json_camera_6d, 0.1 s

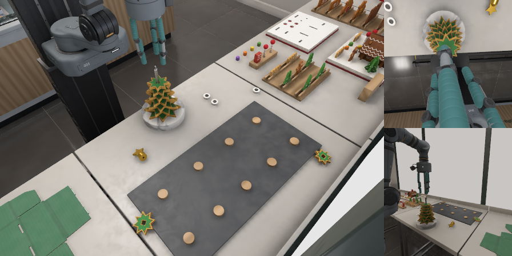R -114 -217 793, 3 64 77, -9 77 -63, 51. Base. Camera 725, -3 -64 -77
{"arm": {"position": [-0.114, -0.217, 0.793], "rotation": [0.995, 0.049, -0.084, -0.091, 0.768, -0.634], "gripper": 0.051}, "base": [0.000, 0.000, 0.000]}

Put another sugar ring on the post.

{"arm": {"position": [-0.072, -0.230, 0.811], "rotation": [0.999, -0.005, -0.040, -0.021, 0.769, -0.638], "gripper": 0.040}, "base": [0.000, 0.000, 0.000]}
